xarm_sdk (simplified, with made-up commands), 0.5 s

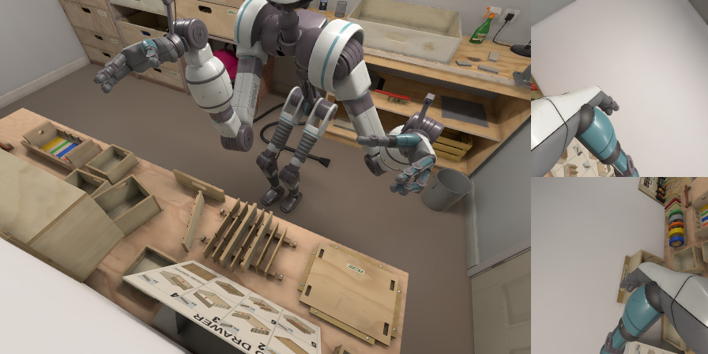R 731 -36 538, 72 69 8, 67 -67 -32, 119, tips 21 -14 152, 30 130 154, 6 130 155. L 500 534 452, 81 -57 9, -57 -82 -10, 119, tips 21 13 152, 30 -130 154, 6 -130 154. Base. Camera 965 576 849, -50 -39 -77, -64 77 3
right.set_servo_cartesian([731.4, -36.5, 537.9, -76.6, -71.0, -59.0])
right.set_gripper_position(850)
right.move_thumb(21.3, -13.6, 151.9)
right.move_index(29.9, 129.6, 153.6)
right.move_middle(5.8, 130.3, 154.5)
left.set_servo_cartesian([499.6, 534.5, 451.9, -47.7, -82.2, -167.2])
left.set_gripper_position(850)
left.move_thumb(21.4, 13.5, 151.9)
left.move_index(29.9, -129.6, 153.6)
left.move_middle(5.8, -130.1, 154.5)
base.move(0.0, 0.0, 0.0)

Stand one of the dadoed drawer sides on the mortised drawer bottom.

right.set_servo_cartesian([731.4, -37.0, 538.1, -76.6, -71.0, -59.0])
right.move_thumb(21.3, -13.5, 151.9)
left.set_servo_cartesian([499.5, 534.0, 452.3, -48.0, -82.3, -166.8])
base.move(-66.9, -65.8, -4.3)
